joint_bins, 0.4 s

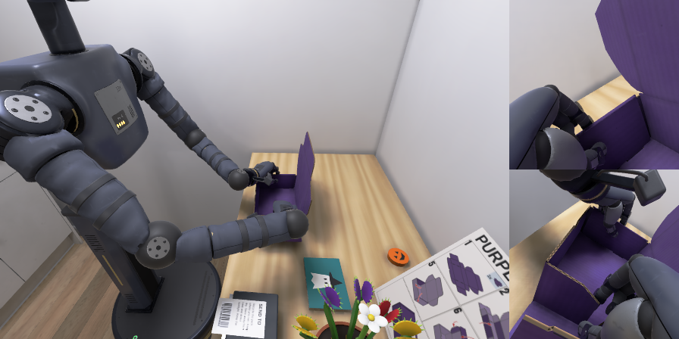R joints 42 16 -46 55 91 -73 -76, 536 -48 43, -15 24 -96, 2 97 24, 5, tips 15 33 124, 15 61 126, 6 43 74, -10 41 66, -21 39 59. L joints 24 11 -56 81 -40 -102 115, 545 178 54, 45 32 -83, -31 -82 -48, 0, tips 16 -43 121, 15 -66 125, 6 -44 67, -10 -43 56, -21 -40 56. Torso joints 788. Base. Camera 520 -612 660, -6 82 -57, 100 5 -4

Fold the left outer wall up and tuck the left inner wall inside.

111 141 132 166 121 150 159 3 128 130 128 129 125 127 128 128 128 128 128 128 128 128 128 128 130 128 137 127 124 123 0 128 126 127 128 130 127 128 127 125 128 127 127 127 127 125 128 128 128 128
